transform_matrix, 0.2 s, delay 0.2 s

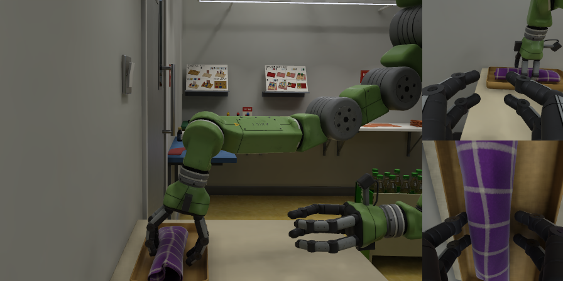R 663 -1 30, 26 1 -97, -97 -2 -26, 60, tips 18 -38 146, 18 38 146, -18 38 147, -18 -38 147. L 426 114 119, 100 4 -9, 4 -100 0, 34, tips 18 25 146, 18 -25 146, -18 -25 146, -18 25 146. Base. Camera 592 873 372, -1 -99 -12, -100 1 1
right matrix: 0.016 -0.967 0.256 0.663 -1.000 -0.015 0.005 -0.001 -0.001 -0.256 -0.967 0.030; gripper: 0.060; thumb: 0.018 -0.038 0.146; index: 0.018 0.038 0.146; middle: -0.018 0.038 0.147; ring: -0.018 -0.038 0.147
left matrix: 0.085 0.039 0.996 0.426 0.004 -0.999 0.039 0.114 0.996 0.000 -0.085 0.119; gripper: 0.034; thumb: 0.018 0.025 0.146; index: 0.018 -0.025 0.146; middle: -0.018 -0.025 0.146; ring: -0.018 0.025 0.146
base: 0.000 0.000 0.000

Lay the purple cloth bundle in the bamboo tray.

right matrix: 0.016 -0.966 0.256 0.646 -1.000 -0.015 0.005 -0.004 -0.001 -0.256 -0.967 0.078; ring: -0.018 -0.039 0.147
left matrix: 0.085 0.039 0.996 0.426 0.003 -0.999 0.039 0.114 0.996 0.000 -0.085 0.119; index: 0.018 -0.026 0.146; middle: -0.018 -0.025 0.147
